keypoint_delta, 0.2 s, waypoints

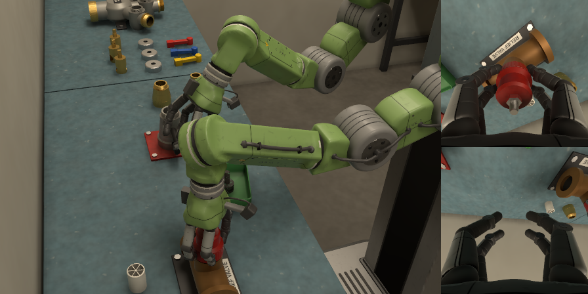R -85 664 899, -50 82 -27, 46 0 -89, 39, tips 19 -28 146, 18 28 146, -18 27 147, -18 -28 147. L -17 747 663, 0 100 0, -38 0 -93, 39, tips 19 27 146, 18 -28 146, -18 -28 146, -18 27 146. Base. Camera 869, 1 61 80, 100 -1 0

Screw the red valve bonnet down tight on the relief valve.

R500500500502500496498500504t500500500i500499500m500500500r500500500 L500499500489500526511500475t499473489i500537483m500538483r500464484 B500500500
